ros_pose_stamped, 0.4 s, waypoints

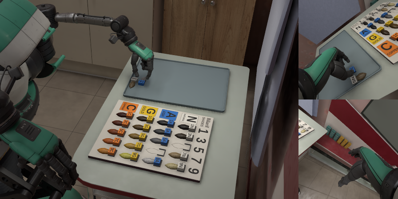R 419 -350 328, 0 0 -100, 100 0 0, 96, tips 15 -12 123, 21 106 124, 4 106 125, -13 107 122, -28 104 102. L 410 422 53, 3 -14 -99, -99 9 -4, 16, tips 15 -25 124, 15 -69 126, 6 -43 74, -10 -40 66, -21 -39 59. Base. Camera 752 -830 950, -19 76 -62, 97 26 2
right_pose: {position: {x: 0.4194, y: -0.3502, z: 0.3283}, orientation: {x: -0.707, y: -0.707, z: 0.000, w: 0.000}}
right_gripper: {position: 0.0960}
right_thumb: {thumb_x: 0.0150, thumb_y: -0.0120, thumb_z: 0.1231}
right_index: {index_x: 0.0211, index_y: 0.1056, index_z: 0.1242}
right_middle: {middle_x: 0.0040, middle_y: 0.1063, middle_z: 0.1253}
right_ring: {ring_x: -0.0125, ring_y: 0.1067, ring_z: 0.1216}
right_little: {little_x: -0.0281, little_y: 0.1044, little_z: 0.1022}
left_pose: {position: {x: 0.4100, y: 0.4218, z: 0.0533}, orientation: {x: 0.671, y: -0.738, z: 0.062, w: 0.035}}
left_gripper: {position: 0.0161}
left_thumb: {thumb_x: 0.0151, thumb_y: -0.0249, thumb_z: 0.1243}
left_index: {index_x: 0.0152, index_y: -0.0686, index_z: 0.1257}
left_middle: {middle_x: 0.0064, middle_y: -0.0434, middle_z: 0.0738}
left_ring: {ring_x: -0.0097, ring_y: -0.0402, ring_z: 0.0657}
left_little: {little_x: -0.0211, little_y: -0.0394, little_z: 0.0594}
base: {forward: 0.0000, left: 0.0000, turn_left: 0.000}

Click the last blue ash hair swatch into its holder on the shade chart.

right_pose: {position: {x: 0.4198, y: -0.3503, z: 0.3283}, orientation: {x: -0.707, y: -0.707, z: 0.000, w: 0.000}}
left_pose: {position: {x: 0.4060, y: 0.4427, z: 0.0483}, orientation: {x: 0.700, y: -0.711, z: 0.055, w: 0.029}}
left_gripper: {position: 0.0158}
left_thumb: {thumb_x: 0.0153, thumb_y: -0.0248, thumb_z: 0.1243}
left_index: {index_x: 0.0151, index_y: -0.0682, index_z: 0.1257}
left_middle: {middle_x: 0.0063, middle_y: -0.0436, middle_z: 0.0739}
left_ring: {ring_x: -0.0097, ring_y: -0.0403, ring_z: 0.0658}
left_little: {little_x: -0.0209, little_y: -0.0394, little_z: 0.0594}
base: {forward: 0.0001, left: 0.0000, turn_left: 0.000}
